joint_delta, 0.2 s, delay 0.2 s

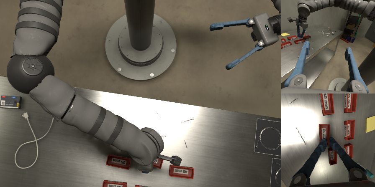R joints 102 27 -122 76 -107 68 -34, 697 -207 917, 29 -6 -95, 87 -40 29, 8. L joints 10 37 0 117 -90 92 -85, 414 141 1054, 1 -99 -12, -100 -1 -1, 124. Camera 568 -181 1808, -12 3 -99, 32 95 -1

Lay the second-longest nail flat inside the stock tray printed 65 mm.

R581535503585508558502541
